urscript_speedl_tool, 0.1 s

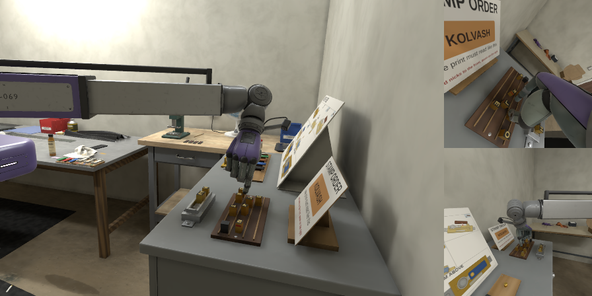R 71 251 631, -5 100 1, -24 0 -97, 6, tips 15 30 122, 15 65 123, 6 36 87, -9 32 79, -18 32 71. Base. Camera 1260, 1 24 97, 100 -4 0

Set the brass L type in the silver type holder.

speedl(in_tool([0.010, -0.001, 0.025, 0.00, 0.03, 0.04]), a=5)
rq_move(238)
set_thumb([0.000, 0.000, 0.000])
set_index([0.000, 0.000, 0.000])
set_middle([0.000, 0.000, 0.000])
set_ring([0.000, 0.000, 0.000])
set_little([0.000, 0.000, 0.000])
set_base([0.000, 0.000, 0.00])
